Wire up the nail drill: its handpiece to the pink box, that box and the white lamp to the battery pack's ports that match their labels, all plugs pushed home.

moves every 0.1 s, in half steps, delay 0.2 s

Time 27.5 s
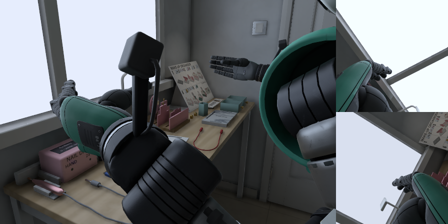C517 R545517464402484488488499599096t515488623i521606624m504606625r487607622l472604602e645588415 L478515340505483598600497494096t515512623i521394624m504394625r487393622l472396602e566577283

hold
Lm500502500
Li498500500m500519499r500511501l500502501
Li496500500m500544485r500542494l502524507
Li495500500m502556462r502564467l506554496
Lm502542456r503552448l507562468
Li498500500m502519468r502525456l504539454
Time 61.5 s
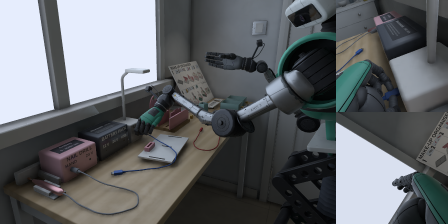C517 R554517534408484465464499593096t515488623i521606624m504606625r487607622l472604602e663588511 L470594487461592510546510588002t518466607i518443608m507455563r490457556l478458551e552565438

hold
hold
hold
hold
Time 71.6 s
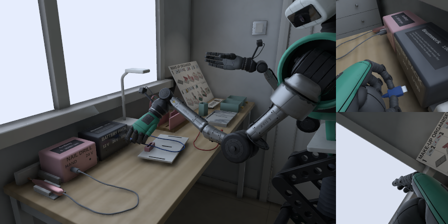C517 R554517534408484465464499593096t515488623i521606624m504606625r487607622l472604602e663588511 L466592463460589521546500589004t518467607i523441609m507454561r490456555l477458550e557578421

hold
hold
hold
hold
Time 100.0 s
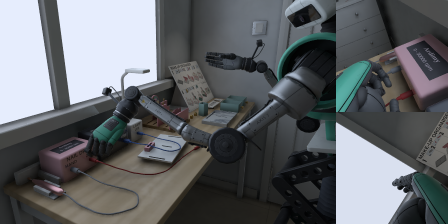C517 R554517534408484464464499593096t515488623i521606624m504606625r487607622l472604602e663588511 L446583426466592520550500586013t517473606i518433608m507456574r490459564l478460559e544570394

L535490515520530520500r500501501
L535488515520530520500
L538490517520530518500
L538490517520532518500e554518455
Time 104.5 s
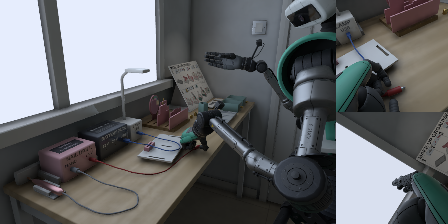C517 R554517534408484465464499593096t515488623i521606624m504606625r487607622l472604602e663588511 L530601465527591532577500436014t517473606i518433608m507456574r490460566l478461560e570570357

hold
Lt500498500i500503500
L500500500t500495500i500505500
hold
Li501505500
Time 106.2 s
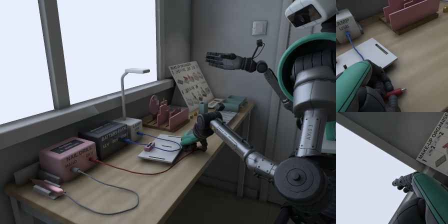C517 R554517534408484465464499593096t515488623i521606624m504606625r487607622l472604602e663588511 L530602465527591532577500436001t518466606i519444608m507456571r490460563l479460557e571571357

Lm500500497r500500497l500500498
Lm500500497l500500498
L500488500t500494497i501507496m500500497r500499498l500499498
L500468498502498498500t501490495i502510494
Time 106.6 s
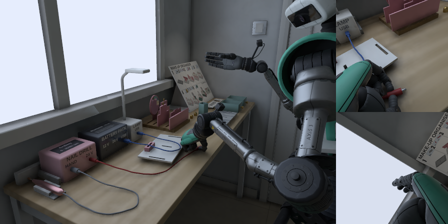C517 R554517534408484465464499593096t515488623i521606624m504606625r487607622l472604602e663588511 L530602465527591532577500436001t518466606i519444608m507456567r490460560l479460554e571571357

L496452496508492495500t501488494i503512493m500499498r500499499l500499499
L489448495513482489500m500499498r500499498l500499499
L487448493517476484500t501488494l500499498
L485448491518472480500m500500498
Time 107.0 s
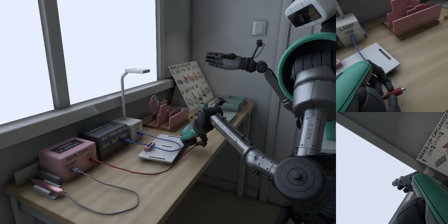C517 R554517534408484465464499593096t515488623i521606624m504606625r487607622l472604602e663588511 L529594465529588538580500440001t518466606i519445608m507455564r490459558l478459552e571570356

L485450491520470480500r499499499
L481454490518468480500
L477458488516468482500t501486493i503513492
L472464484515466485500t501488494i503512493
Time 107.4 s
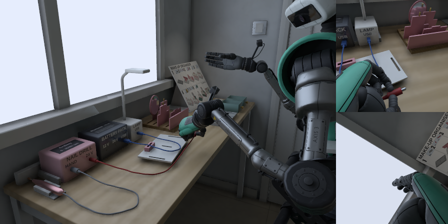C517 R554517534408484465464499593096t515488623i521606624m504606625r487607622l472604602e663588511 L526583463530578555590495458000t518465606i519445608m507455563r490458556l478458551e576573357

L466470481513464487500
L462474477509462487500
L458480476507462487500
L453484474505462489500
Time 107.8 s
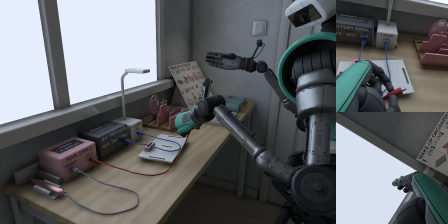C517 R554517534408484465464499593096t515488623i521606624m504606625r487607622l472604602e663588511 L519577460522569568597488480000t518465607i519445608m507455563r489458556l478458551e580576360

L451488474503462490500
L449490472499460490500
L447492473499460490500t501486492i503513491e480506518
L447492473499460490500e478504518
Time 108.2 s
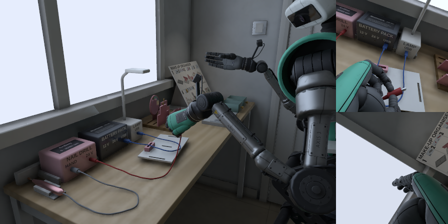C517 R554517534408484465464499593096t515488623i521606624m504606625r487607622l472604602e663588511 L510574456510566574598482503000t518465607i519445608m507455563r489458556l478458551e580578363

L447494475501460490500t501487493r500499499e476504522
L448498479501460492500
L448502483501460492500
L447504487501460492500
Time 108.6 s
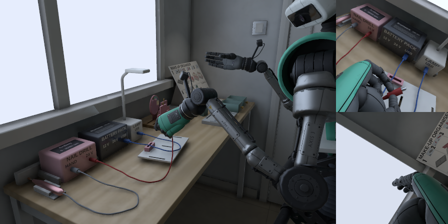C517 R554517534408484465464499593096t515488623i521606624m504606625r487607622l472604602e663588511 L497573450492565575591474532000t518465607i519445608m507455563r490457556l478458551e575580368

L447508493503460492500
L447512497503460492500i503512492
L446518501503460492500
L444522505503460492500i503514491
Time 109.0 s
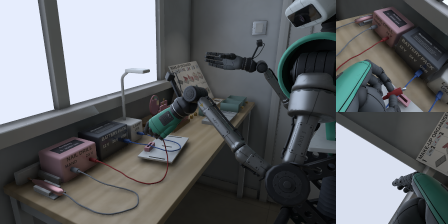C517 R554517534408484465464499593096t515488623i521606624m504606625r487607622l472604602e663588511 L487574448478565573579468552000t518465607i519445609m507455563r490457556l478458551e570581374

L441530511501464488500t501484491i504516489
L439536514497470484500t501482489i504518487e451490555
L441542517492476479500t502479487i505520485e445482553
L447544517490484475500t502477485i505522482
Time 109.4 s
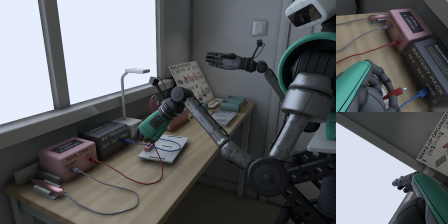C517 R554517534408484465464499593096t515488623i521606624m504606625r487607622l472604602e663588511 L473580449464567566558461571000t518465606i519445609m507455563r490457556l478458551e561581387

L455542518488494473500t503475483i506523480
L461542518486500473500
L469536515486504477500
L477526510490504483500
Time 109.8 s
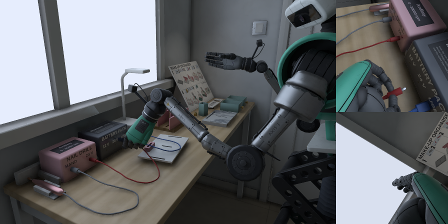C517 R554517534408484465464499593096t515488623i521606624m504606625r487607622l472604602e663588511 L464590452473577557546458578000t518465606i519445609m507455563r490457556l478458551e551576397

L488514505495504488500
L496506502t502477484i505523481
Lt502481488i505519485m500499499l500500499
Lt501486492i504516489m500499498r500499498l500499499
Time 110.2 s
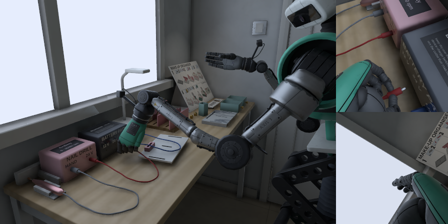C517 R554517534408484465464499593096t515488623i521606624m504606625r487607622l472604602e663588511 L461594454482582554544457579000t518465606i519444609m507455563r490457556l478458551e547573401

L500498500t500489494i503513491m500499499r500499499
hold
Lm500500501r500500501l500501501
hold
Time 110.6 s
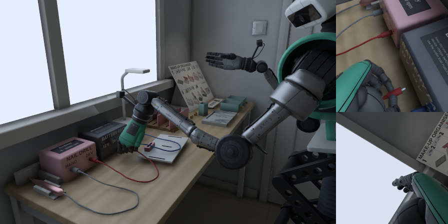C517 R554517534408484465464499593096t515488623i521606624m504606625r487607622l472604602e663588511 L461594454482582554544457579001t518465607i518445609m507454561r490456555l478457550e547573401

L500498500
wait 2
L492498501496500496500
L484498503493502491500
L482498504493504489500
L486500503495504490500
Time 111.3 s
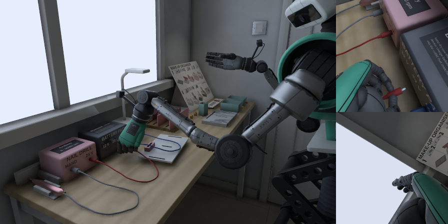C517 R554517534408484465464499593096t515488623i521606624m504606625r487607622l472604602e663588511 L460594454483583553544458580001t518465607i518445609m507454562r490456556l477458551e545571403

hold
hold
L500498500
hold
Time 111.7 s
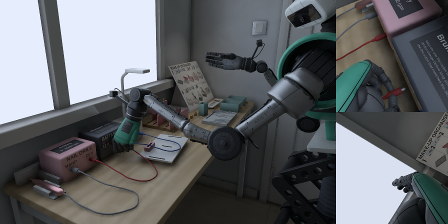C517 R554517534408484465464499593096t515488623i521606624m504606625r487607622l472604602e663588511 L458594454489585551543458580001t518465607i518445609m507454562r490456556l477458551e542569405

hold
L496502504
L491504507
L489502509
L489500507
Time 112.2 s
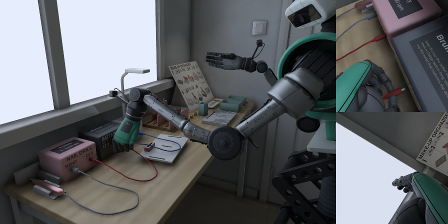C517 R554517534408484465464499593096t515488623i521606624m504606625r487607622l472604602e663588511 L457594455489585551543458580001t518465607i518445609m507454562r490456556l477458551e542568406

Lt501487493i503514490l501500500
Lt502485492i504516488
L496500502500500500500t502482490i504519486
Lt503480488i505520484
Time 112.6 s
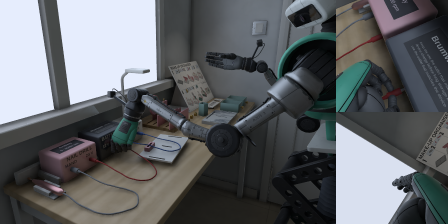C517 R554517534408484464464499593096t515488623i521606624m504606625r487607622l472604602e663588511 L456594456489585551543458580001t517465606i519445609m507454562r490456556l478458551e541567407

Lt503478486i505522482
L496498504500498500500t504476484i506524479
L492498505498492496500
L489498507497488494500
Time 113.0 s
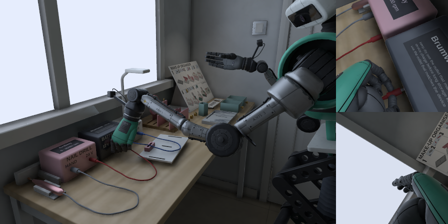C517 R554517534408484465464499593096t515488623i521606624m504606625r487607622l472604602e663588511 L456594456489586551543458580001t517465606i519445609m507454562r490456556l478458551e541567407

L485498509495484494500
L483498510495484494500
L483498510498486496500
L485500507498490496500t505476483i506523481
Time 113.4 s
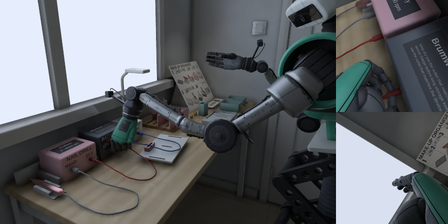C517 R555517534408483465464499593096t515488623i521606624m504606625r487607622l472604602e663588511 L455594457488587548534458584000t516465606i519444609m507454562r490456556l478458551e539564412

L488500505
hold
hold
L492500503502504502500
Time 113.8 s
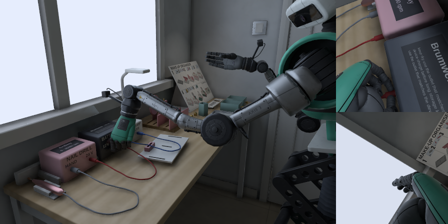C517 R555517534408483465464499593096t515488623i521606624m504606625r487607622l472604602e663588511 L454594457488588546528459587000t514464606i518444609m507454562r490456556l478458551e538562414

L494500503502510504500
L496500500505516506500
L500500500505518508500
L500500498505514508500
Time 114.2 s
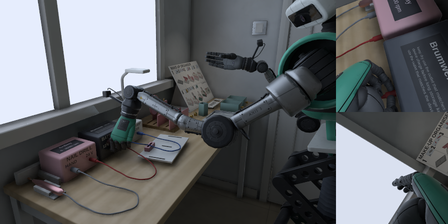C517 R554517534408484465464499593096t515488623i521606624m504606625r487607622l472604602e663588511 L454594457488587548534458584000t515464606i518444609m507454562r490456556l478458551e539564412

L502500500502510504500
L502498500502506502500
Lt505478485i506523482
Lt505477484i506523481
